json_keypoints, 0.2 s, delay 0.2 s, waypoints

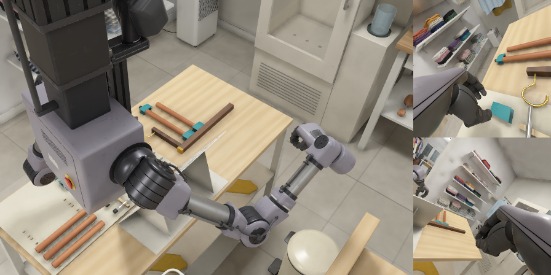R 603 -248 1144, 18 47 -86, 29 81 50, 0, tips 15 41 123, 21 51 125, 5 49 125, -12 41 60, -27 39 55. L 316 388 881, 1 3 -100, -52 -85 -3, 31, tips 15 -24 124, 23 -70 125, 5 -70 125, -11 -40 66, -27 -38 59. Base. Camera -337 -779 2231, 48 49 -73, 75 -66 5
{"right": {"points": [582.0, -304.8, 1247.2, 600.1, -256.3, 1138.5, 606.0, -240.1, 1148.6], "thumb": [15.0, 40.9, 123.4], "index": [20.8, 51.3, 125.2], "middle": [5.0, 48.7, 124.7], "ring": [-11.6, 41.5, 60.0], "little": [-27.3, 38.6, 55.1]}, "left": {"points": [314.2, 384.1, 1000.5, 302.5, 366.2, 879.7, 328.8, 409.7, 881.4], "thumb": [15.3, -24.1, 124.3], "index": [22.5, -69.8, 125.5], "middle": [5.0, -69.9, 125.3], "ring": [-11.3, -39.8, 65.6], "little": [-27.0, -37.6, 59.2]}, "base": [0.0, 0.0, 0.000]}

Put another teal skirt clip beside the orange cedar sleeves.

{"right": {"points": [581.5, -305.0, 1247.0, 599.4, -256.6, 1138.2, 605.3, -240.2, 1148.3], "thumb": [15.9, 43.7, 122.5], "index": [20.7, 49.8, 125.3], "middle": [5.0, 48.0, 124.4], "ring": [-11.4, 40.9, 58.6], "little": [-27.1, 38.7, 54.2]}, "left": {"points": [215.8, 391.3, 1000.5, 206.4, 358.6, 879.0, 225.5, 433.8, 882.1], "thumb": [15.2, -11.2, 124.3], "index": [23.8, -82.8, 125.5], "middle": [5.0, -83.0, 125.3], "ring": [-11.4, -39.9, 65.3], "little": [-27.3, -37.5, 59.3]}, "base": [-0.2, -0.5, 0.000]}
